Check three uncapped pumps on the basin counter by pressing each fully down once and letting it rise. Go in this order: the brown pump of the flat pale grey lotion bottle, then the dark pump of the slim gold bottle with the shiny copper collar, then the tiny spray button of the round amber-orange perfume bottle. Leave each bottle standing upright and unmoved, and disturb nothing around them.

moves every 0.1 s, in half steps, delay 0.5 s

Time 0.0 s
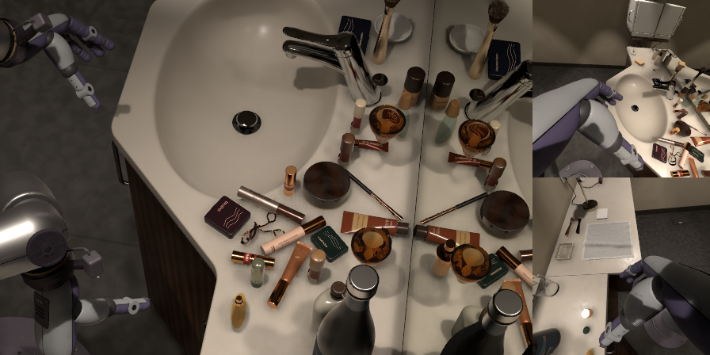C558 R464777358563577510458545421105t516488636i528615637m505616638r482616634 L448761459562578488502483401106t517512636i528385637m505384638r482384634

hold
Lt508496501i500496499m500499500
Lt540471501i501489495m500488499r500496499
Lt563438485i503473485m500473494r498484494
Lt555411463i504465476m500458482r497470485
Lt511405448i504469474m500461477r497470483
Lt484433461m500477484r498478484
Li500497496m500491492r499488490
Lt488490495i499506507m500499499r499493493
Lt495506506i496532525m500524517r501506506
Lt492523513i493566532m500578525r505550524
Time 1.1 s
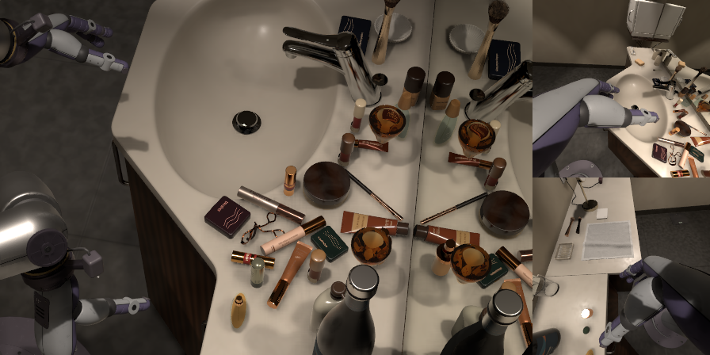C558 R464777358562577510458545421105t516488636i528615637m506616638r482616634 L448761459562578488502483401071t588438613i532353618m506349627r480361624

Lt481539512i491588521m500611499r509603508
Lt468548500i493572505m500599466r509608472
Lt470539492
Lt480524493r502525472
Lt488509494i500501500m500505491r500506490
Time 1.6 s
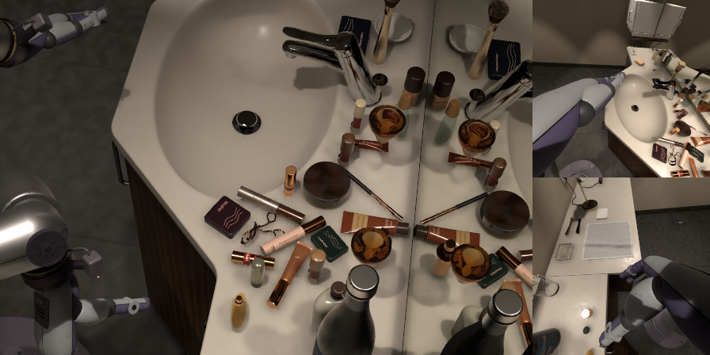C558 R464777358563577510458545421105t516488636i528615637m505616638r482616634 L448761460562578488502483401021t563392589i531362625m505348627r479349616

Lt491504493i501493503r500504491
L510504494504504500500t491505495i501491503
L524510484510510498500t492505495i501490504
L542518472516516496500t492505495i501489504
L558522462522520496500t493505494i501488504
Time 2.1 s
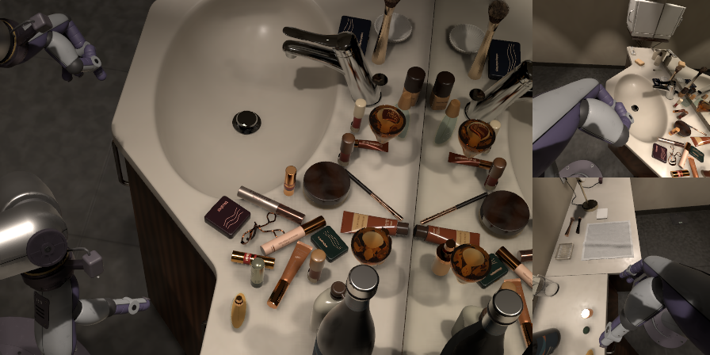C558 R464777358562577510458545421105t516488636i528615637m506616638r482616634 L448761459562578488502483401000t534445596i522455634m505462603r489466597

L566524456526524494500t493505495
L568526456526526494500t493505494i501487505
L566526456526526494500t496503496i500497501
L568526454526524494500t497501498i500501500
L564526456526524494500t498500499
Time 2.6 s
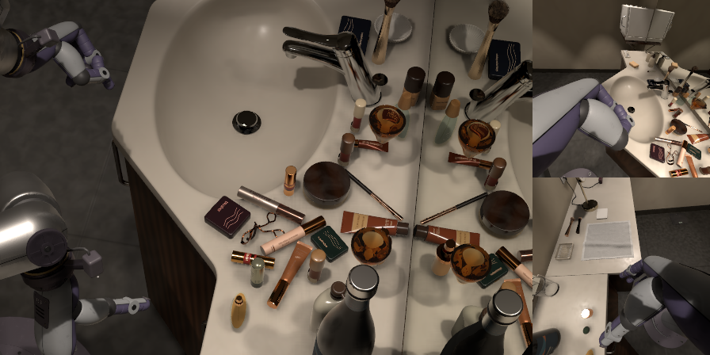C558 R464777358563577510458545421105t516488636i528615637m505616638r482616634 L455764455562578490493492401000t533448594i522459632m505464599r489469588

L566528456526526494500i500502500
L566526458526526492500t499499499
L568526456526526492500i500500501
L568524456526526494500t499499499
L566524458526524494500
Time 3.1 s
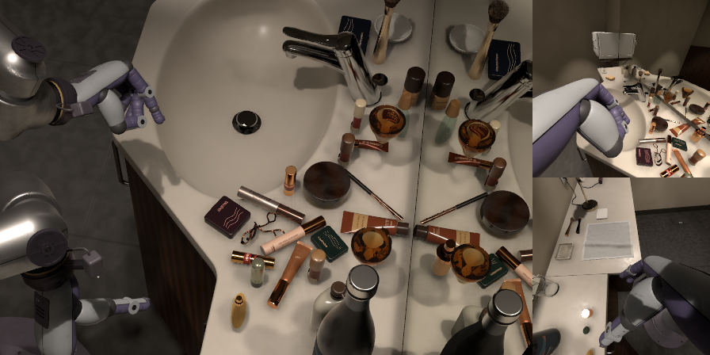C558 R464777358563577510458545421105t516488636i528615637m505616638r482616634 L474771443563577494471517406000t525454589i522448637m506464599r489469588

L566526458526524494500t499499500
L566526458526526492500
L568524458526526492500
L568524456526526494500
L568524456526526494500
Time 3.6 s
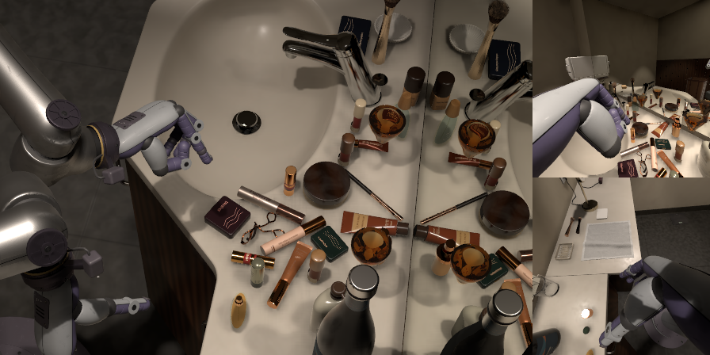C558 R464777358563577510458545421105t516488636i528615637m505616638r482616634 L492778431566575498451541423000t524453589i522449637m506464599r489469588

L568524458526526494500
L568526458526526494500
L566524458526526492500
L566524458524524492500
L564524460524524494500
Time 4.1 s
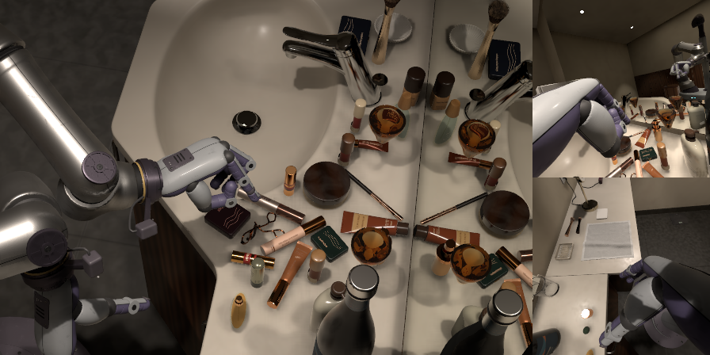C558 R464777358563577510458545421105t516488636i528615637m506616638r482616634 L510785419569572500438559449000t523452589i522448637m506463599r489469588

L560524462524524494500
L550520470520522494500
L540516476516516494500
L528510482512512496500
L516506490506508498500
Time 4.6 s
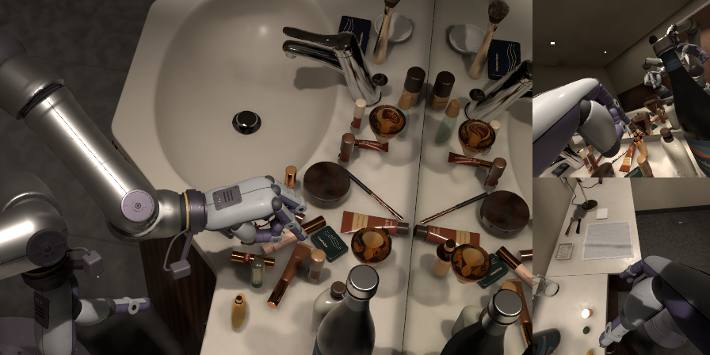C558 R464777358563577510458545421105t516488636i528615637m506616638r482616634 L528792408573568500433571480000t523452589i522448637m506463599r489470588

hold
hold
hold
hold
L502512492
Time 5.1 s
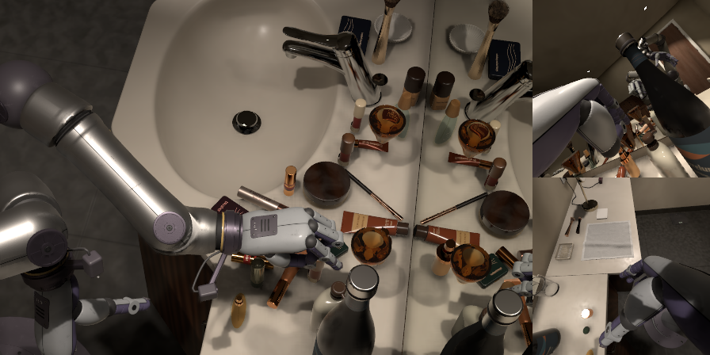C558 R464777358563577510458545421105t516488636i528615637m506616638r482616634 L539797400575566500434575503000t523452589i522448637m506463599r489470588

L504526486
L504532486
L502530492
L500524496
L500520498
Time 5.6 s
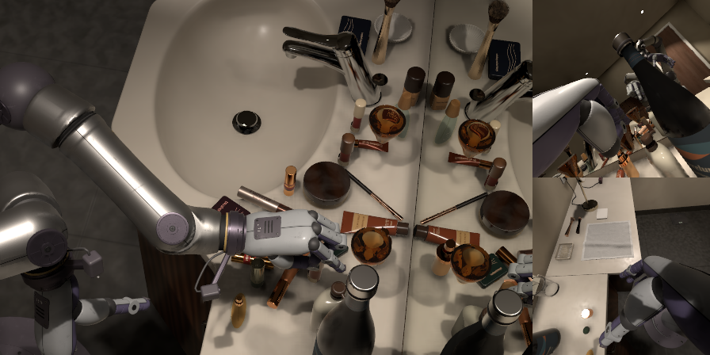C558 R464777358563577510458545421105t516488636i528615637m505616638r482616634 L540798400575566499434575503000t523452589i522448637m505463599r489470588

L500516500
L500516500
L498516500
L498520500
L498522500
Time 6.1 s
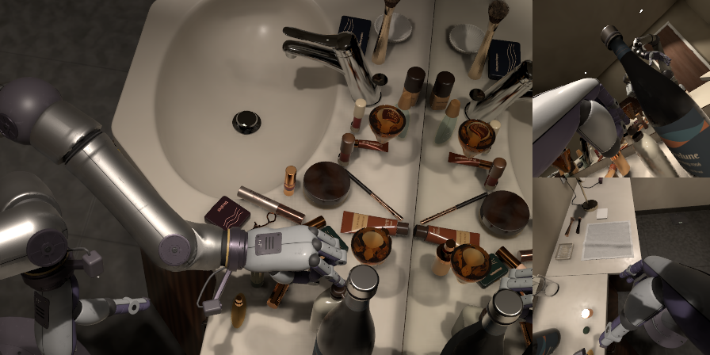C558 R464777358563577510458545421105t516488636i528615637m506616638r482616634 L540805398575566499434575503000t523452589i522448637m505463599r489470588

L498526500i500503499
L498530500
L500532500i500506498
L500528500
hold
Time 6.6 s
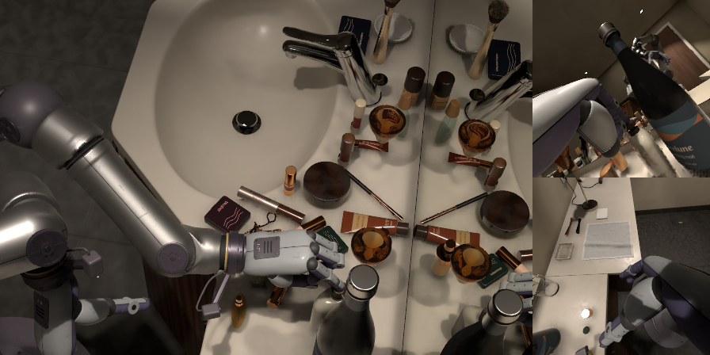C558 R464777358563577510458545421105t516488636i528615637m505616638r482616634 L540808398576565499435576503000t523452589i523445638m505463599r489470588

hold
Li499508497
Li499509497
hold
Li499513495
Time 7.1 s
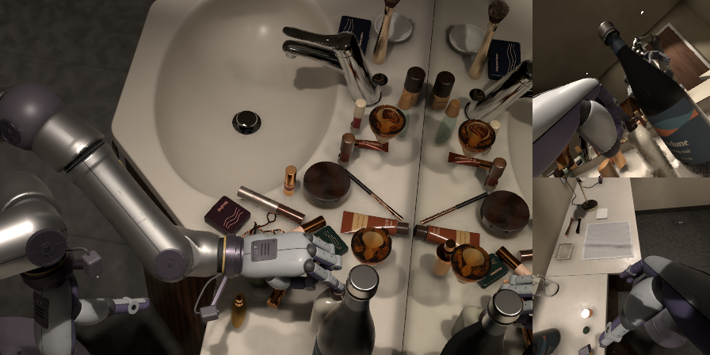C558 R464777358563577510458545421105t516488636i528615637m506616638r482616634 L539809398577564499436577502000t523452589i523443639m506463599r489470588

Li499511496
L504518500i499512496
L504504500i499511496
L506492500i499513495
L506482500i499514494
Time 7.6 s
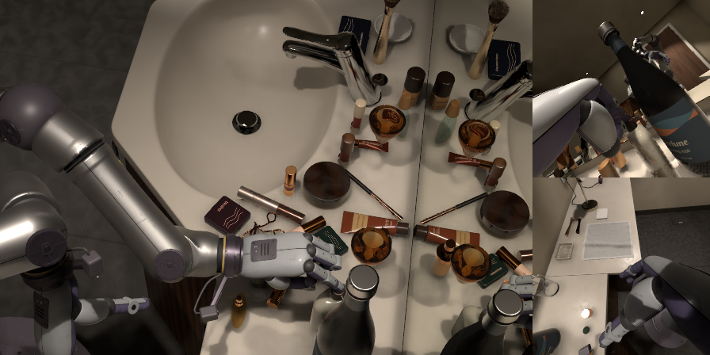C558 R464777358563577510458545421105t516488636i528615637m505616638r482616634 L539809398577564499436577502000t523452589i523442639m505463599r489470588

L500476504i499513495
L490472512498502502500i499510495
L482472532492504504500i500502499
L474484562488506506500i500496502
L479496584484508508500i501491504
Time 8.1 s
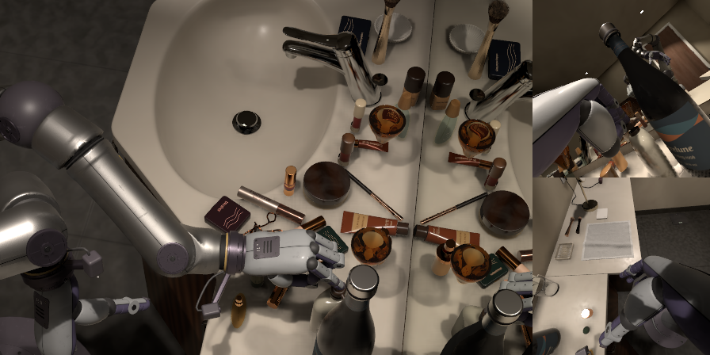C558 R464777358562577510458545421105t516488636i528615637m506616638r482616634 L540806398576565499435576503000t523452589i522449636m506463599r489470588

L497506592484510508500
L519512590484510508500
L539516582484508508500i500498501
L560516568484508508500
L576516550482508508500
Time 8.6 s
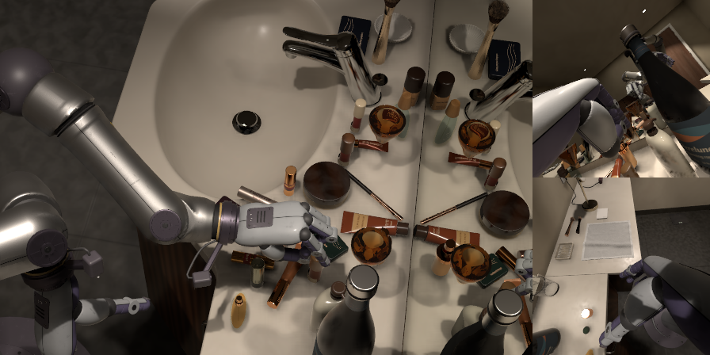C558 R464777358563577511458545421105t516488636i528615637m505616638r482616634 L535801410573568490432573500000t523452589i522452635m506463599r489470588

L580512528482508508500
L572510502484508508500
L558508484488508504500
L540506476492506502500
L526506478494502502500
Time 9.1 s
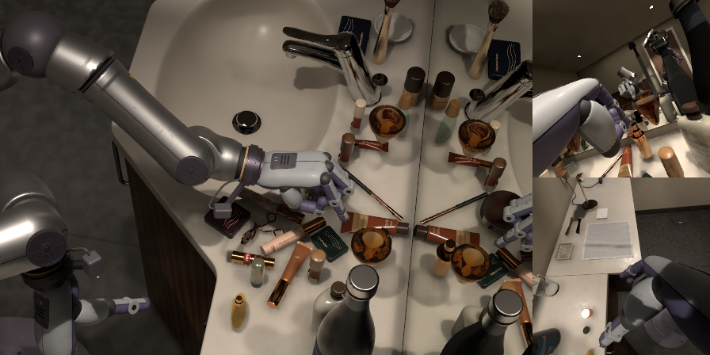C558 R464777358563577510458545421105t516488636i528615637m506616638r482616634 L547805429565571474426567495000t523452589i522448637m506463599r489470588

hold
hold
hold
hold
hold
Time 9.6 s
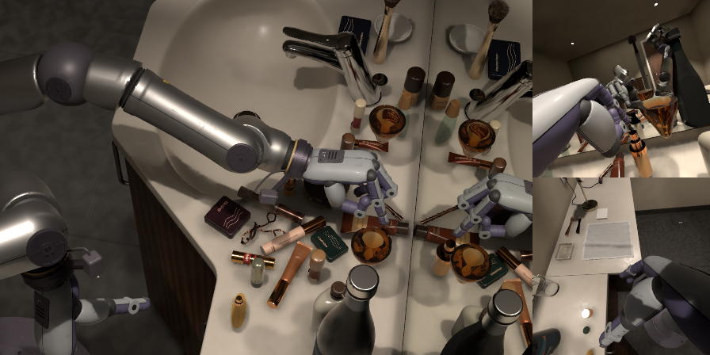C558 R464777358563577510458545421105t516488636i528615637m505616638r482616634 L561808426560571463422562492000t523452589i522448637m506463599r489470588

L500498498
hold
hold
hold
L500512502
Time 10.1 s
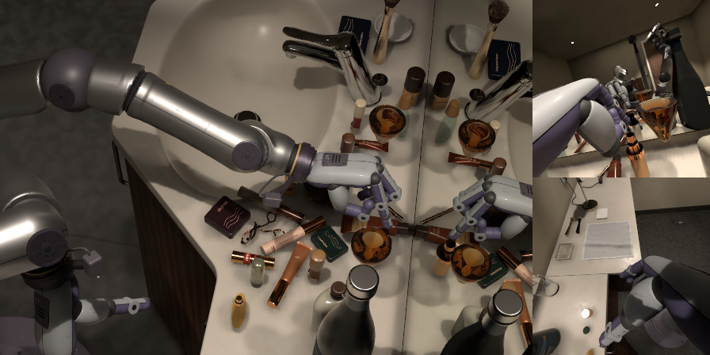C558 R464777358562577510458545421105t516488636i528615637m505616638r482616634 L561808426560571463422562492000t523452589i522448637m506463599r489470588

L500524502
L500526500
L500520500
L500518500
L500518500
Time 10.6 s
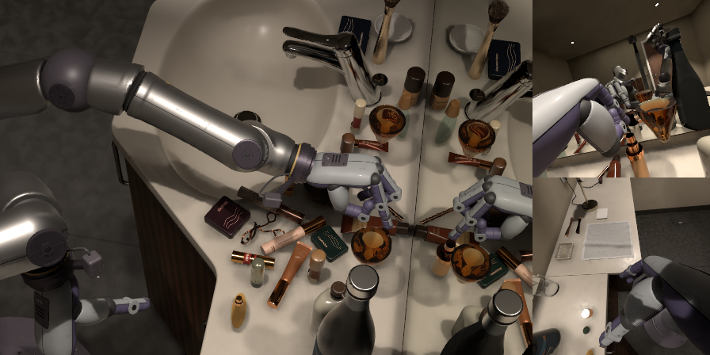C558 R464777358563577510458545421105t516488636i528615637m506616638r482616634 L561808426560571463422562492000t523452589i522448637m505463599r489470588

L498518500
L498522500
L498524502i500502499
L498530502
L498534500
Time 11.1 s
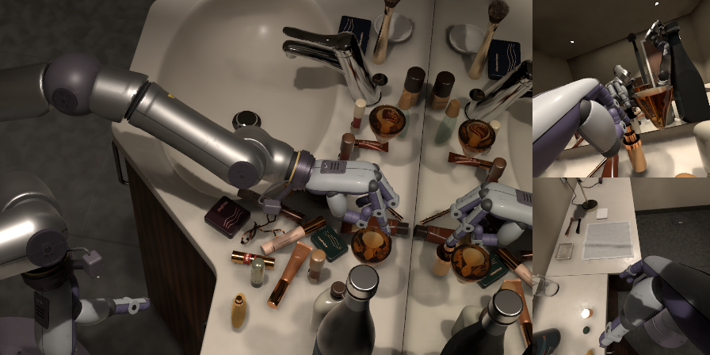C558 R464777358563577510458545421105t516488636i528615637m505616638r482616634 L561814426560570462422562492000t523452589i523447637m506463599r489470588

L498536500i500504499
L498534500i499506498
hold
Li499512497
Li499513496
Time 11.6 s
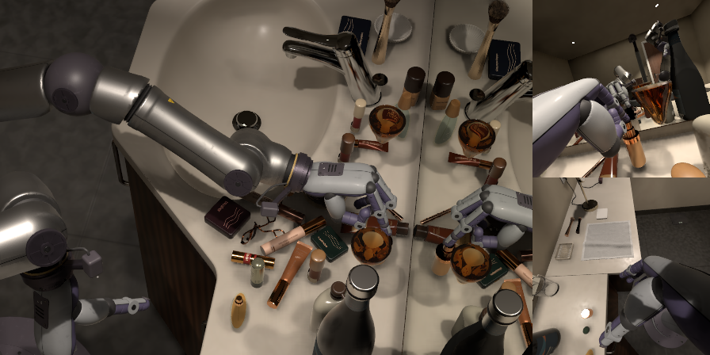C558 R464777358563577510458545421105t516488636i528615637m505616638r482616634 L560816426561569462423563491000t523452589i523442639m506463599r489470588

Li499514496
Li499514495
Li499515495
Li499515495
Li499515495
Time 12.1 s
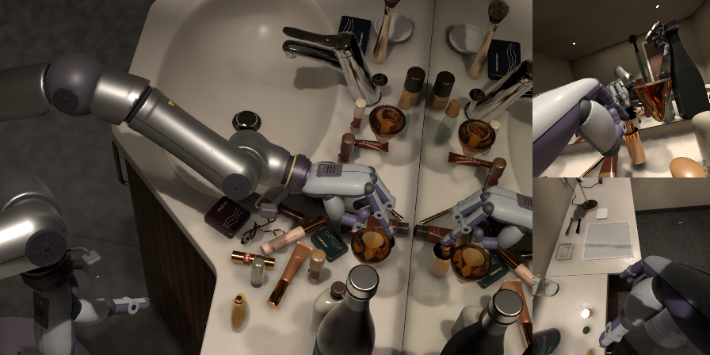C558 R464777358563577510458545421105t516488636i528615637m505616638r482616634 L560816426562569462424564491000t523452589i523438640m506463599r489470588

Li499516494
Li499517493
Li499517493
Li499517493
hold
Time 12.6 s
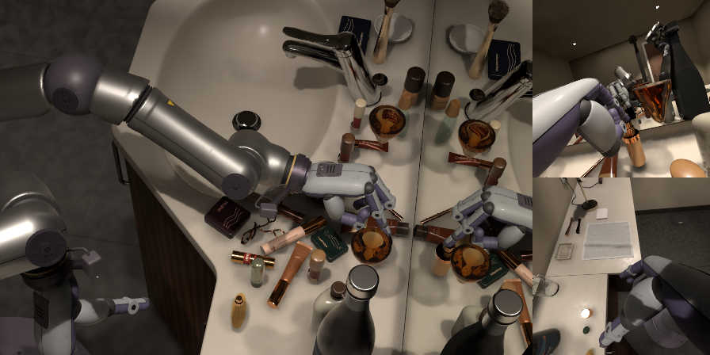C558 R464777358563577510458545421105t516488636i528615637m505616638r482616634 L560815426562569462424564491000t523452589i523444638m505463599r489470588

L498532500i499516493
L500518498i499516493
L500502496
L502490496
L498484500i499512494
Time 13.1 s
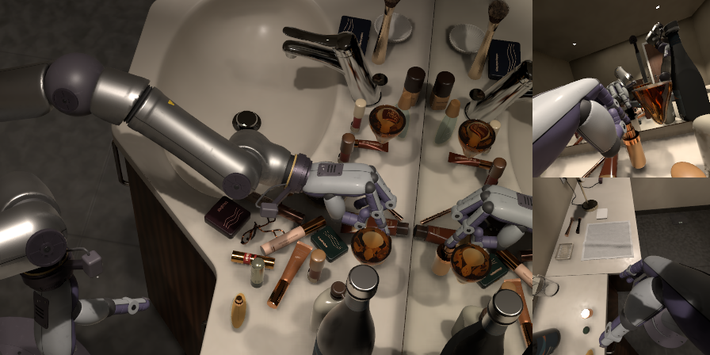C558 R464777358563577510458545421105t516488636i528615637m505616638r482616634 L561815426562569462424564491000t523452589i523447637m505463599r489470588

L488478508504502502500i499508496
L468474514510504502500i500504498
L436478518516508504500i500495502
L414488507520510506500i501493503
L406494483520510506500
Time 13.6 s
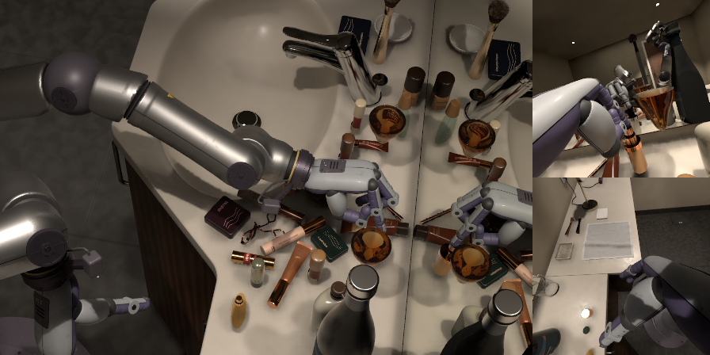C558 R464777358562577510458545421105t516488636i528615637m506616638r482616634 L561812426560571462422562492000t523453589i522456634m505464599r489470588

L410498459520510506500
L414500447518508506500i500499501
L418502439518508506500
L422506434518508506500
L422510432518508506500
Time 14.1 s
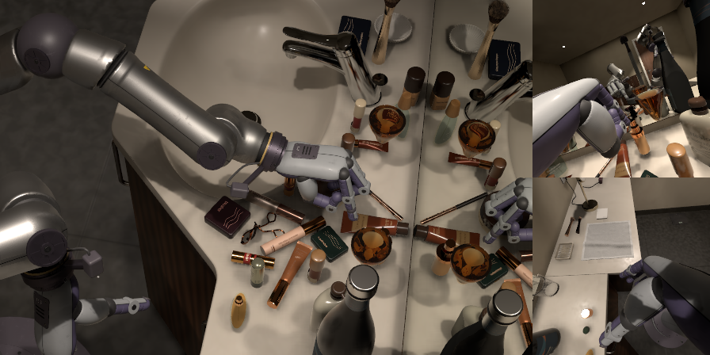C558 R464777358562577511458545421105t516488636i528615637m506616638r482616634 L543808427556577469420560506000t523452589i522450636m505463599r489470588

L422514434516508506500
L426516440516508506500
L434516446514508506500
L448516458512506506500
L462514470510506504500
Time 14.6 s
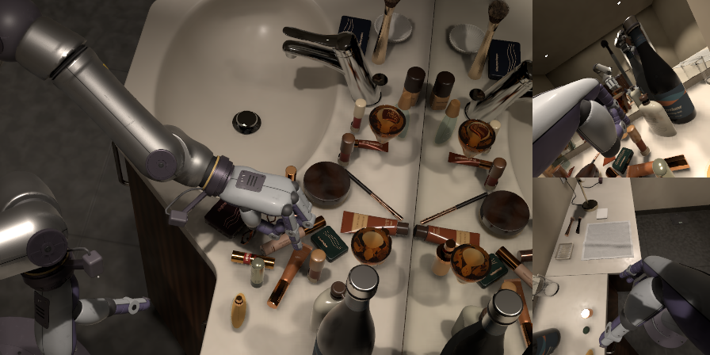C558 R464777358562577510458545421105t516488636i528615637m506616638r482616634 L521809412551584479419554521000t523452589i522449637m506463599r489470588

L474510480506504502500
L488506490
hold
hold
hold
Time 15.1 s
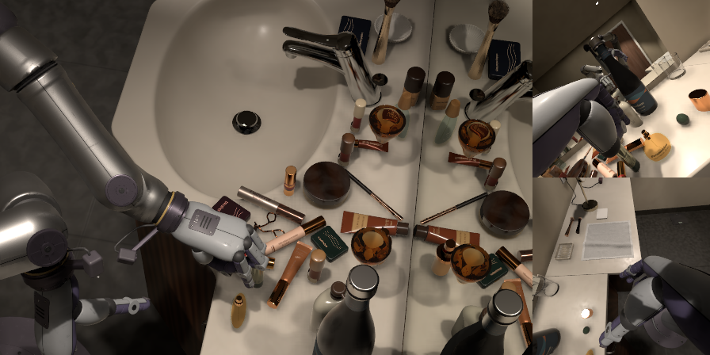C558 R464777358562577510458545421105t516488636i528615637m506616638r482616634 L505813399546588487418548532000t523452589i522449637m505463599r489470588

hold
hold
L500500502
hold
hold
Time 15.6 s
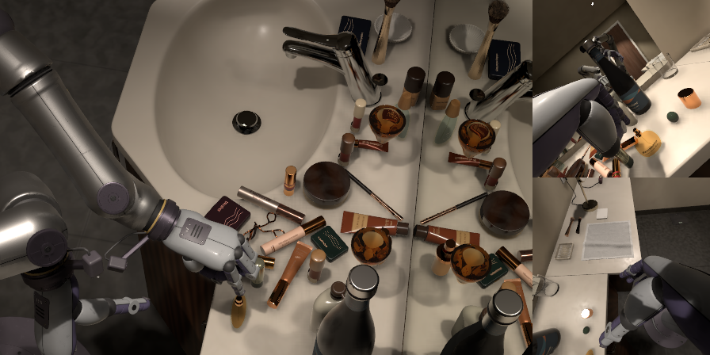C558 R464777358562577510458545421105t516488636i528615637m506616638r482616634 L503814398546588487418547533000t523452589i522449637m505463599r489470588

hold
L500512500502500500500
L498522500
L498522500
L500516500
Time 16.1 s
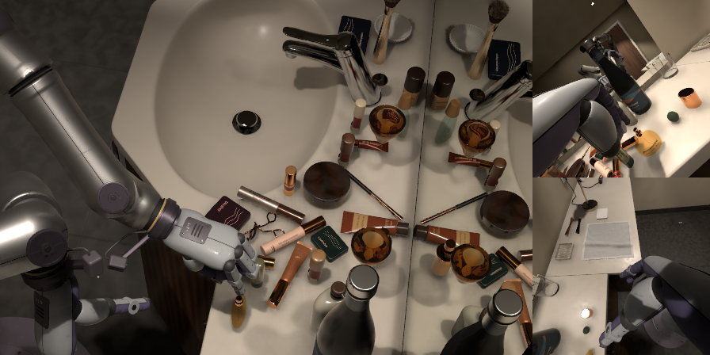C558 R464777358563577510458545421105t516488636i528615637m506616638r482616634 L503814398546588487418547533000t523452589i522449637m505463599r489470588

L500516500
L500518500
L498518500
L498522502
L498526500500500502500
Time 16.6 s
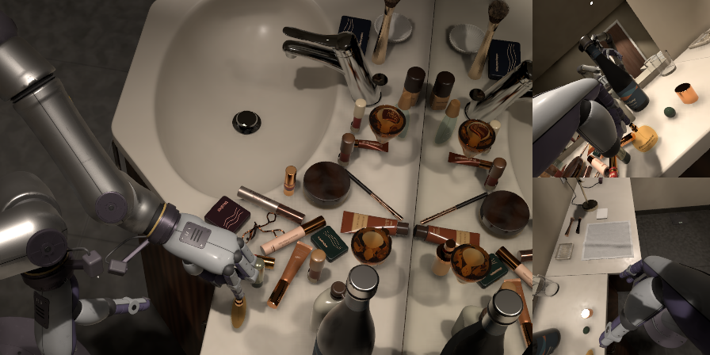C558 R464777358562577510458545421105t516488636i528615637m506616638r482616634 L503818399546588488418547534000t523452589i522449637m506463599r489470588

L498530500
L498530500
hold
hold
L500518500
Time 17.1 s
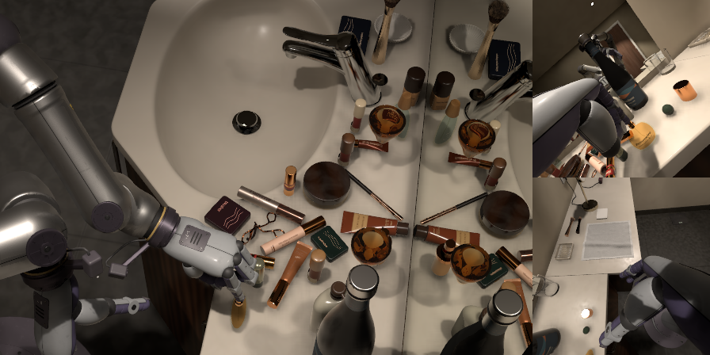C558 R464777358563577510458545421105t516488636i528615637m506616638r482616634 L503820399547588487419548533000t523452589i522448637m505463599r489470588

L500506500
L502494500i500502499
L500486500
L492472502502500498500
L480456504504500492500
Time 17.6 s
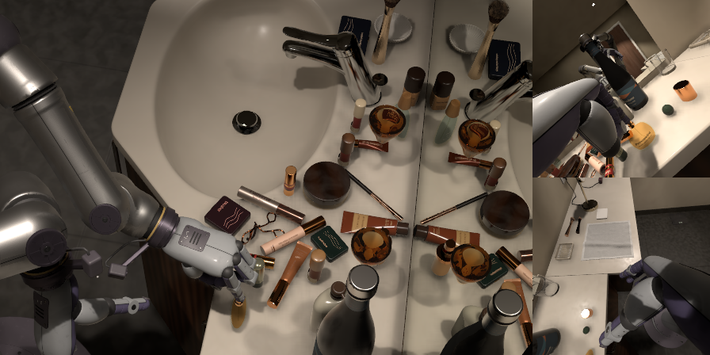C558 R464777358563577510458545421105t516488636i528615637m505616638r482616634 L503820399547588487419548533000t523452589i523447637m505463599r489470588

L456446510506500486500i500499501
L434442516508502482500
L420440520510502478500
L420444522510500478500
L420444522510500478500
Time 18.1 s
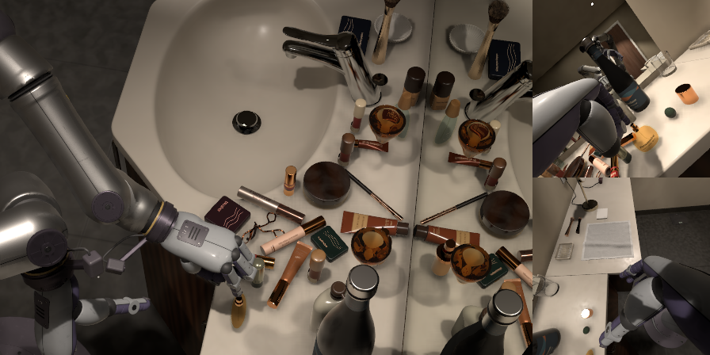C558 R464777358562577510458545421105t516488636i528615637m506616638r482616634 L501813399548587488420549534000t523452589i522449636m506463599r489470588

L422446520510500480500
L430452518510500482500
L442460516508500484500
L456470512506500488500
L470480508504500492500
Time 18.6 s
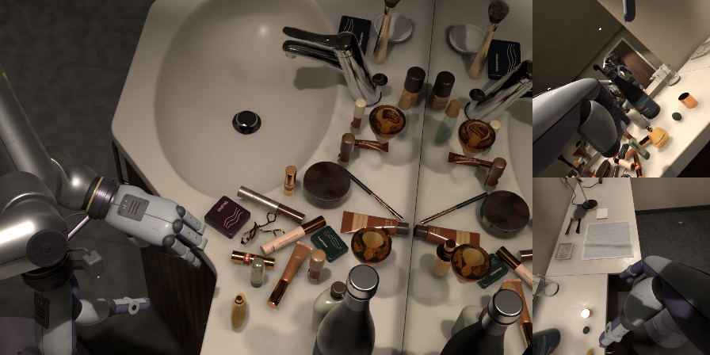C558 R464777358562577511458545421105t516488636i528615637m505616638r482616634 L481797405564577494431561539000t523452589i522448637m506463599r489470588

L484490504
hold
hold
L500500500
hold
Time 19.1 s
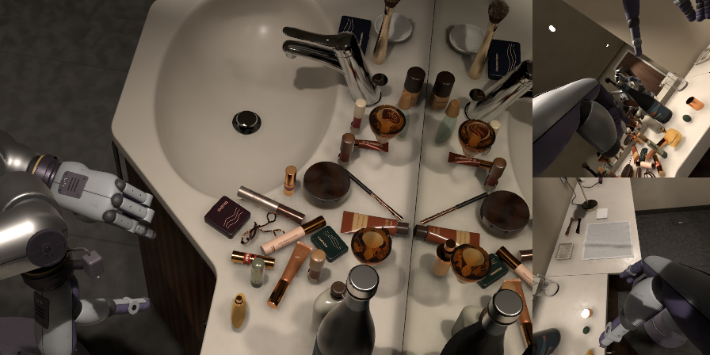C558 R464777358562577511458545421105t516488636i528615637m506616638r482616634 L467787409574567499440567544000t523452589i522448637m506463599r489470588

hold
hold
hold
hold
hold
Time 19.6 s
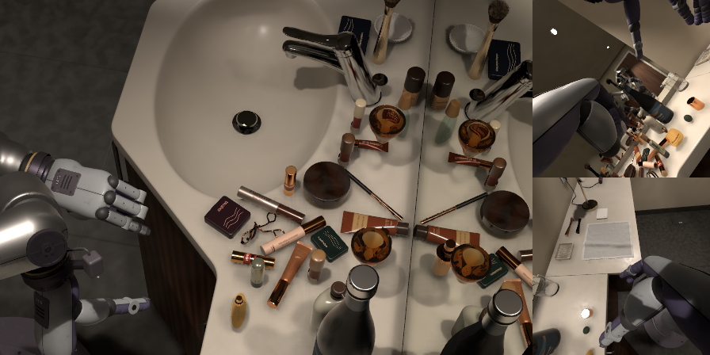C558 R464777358563577510458545421105t516488636i528615637m506616638r482616634 L467786409574567499440567544000t523452589i522448637m505463599r489470588

hold
hold
hold
hold
hold
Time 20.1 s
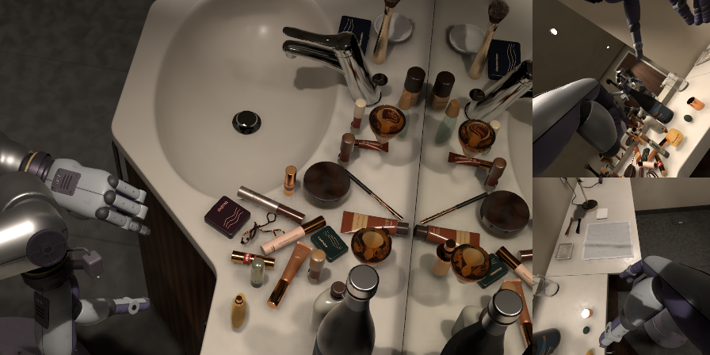C558 R464777358562577510458545421105t516488636i528615637m505616638r482616634 L467786409574567499440567544000t523452589i522448637m506463599r489470588

hold
hold
hold
hold
hold
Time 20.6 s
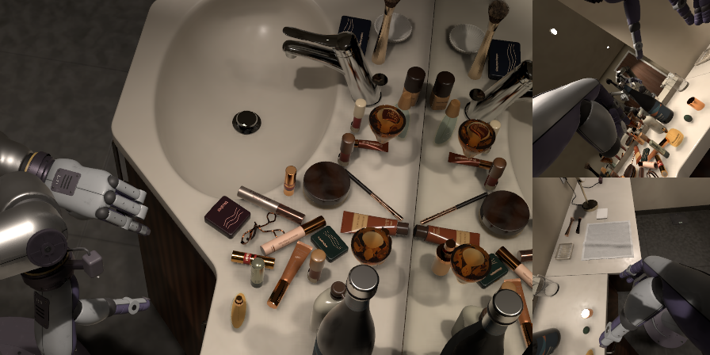C558 R464777358562577510458545421105t516488636i528615637m506616638r482616634 L467786409574567499440567544000t523452589i522448637m506463599r489470588

done
